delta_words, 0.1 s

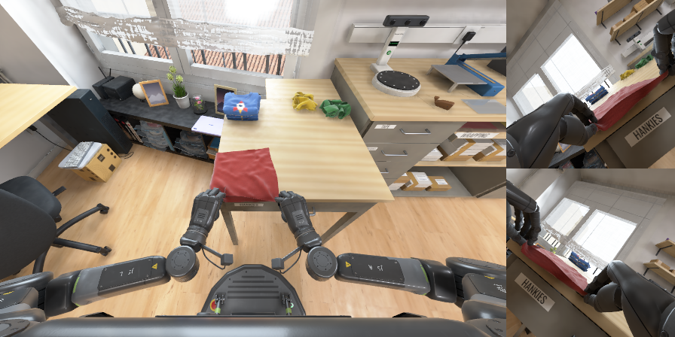R 87 536 268, -22 67 71, -21 -74 64, 0, tips 13 41 125, 20 50 125, 5 48 125, -13 47 122, -28 48 109. L -110 535 272, 16 69 71, -14 73 -67, 0, tips 15 -44 122, 21 -57 125, 4 -54 124, -13 -51 122, -28 -53 109. Base. Head 0 49. Camera 1332, 0 80 60, 100 0 0

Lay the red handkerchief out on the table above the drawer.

R right 1t504519493i500489496m500496499l500500500 L near 2 tipaway 1 open 11t501511502i500497500m500493502r500492500l500493500 B500500500
